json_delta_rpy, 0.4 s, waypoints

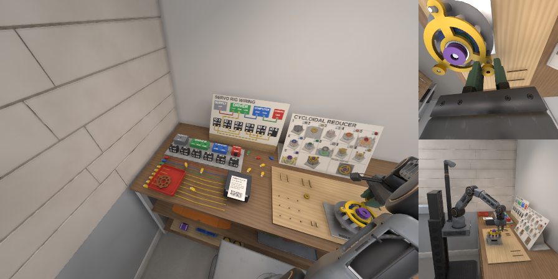R 461 -327 143, 0 0 -100, 100 3 0, 23. Base. Head 18 42. Camera 20 192 697, 71 23 -67, 31 -95 0

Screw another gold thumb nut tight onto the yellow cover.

{"arm": {"position": {"x": -0.4, "y": 0.2, "z": -11.3}, "rotation": {"roll": 0.0, "pitch": 0.0, "yaw": -7.5}, "grip": 0.21}, "base": {"forward": 0.1, "left": 0.0, "turn_left": 0.0}}
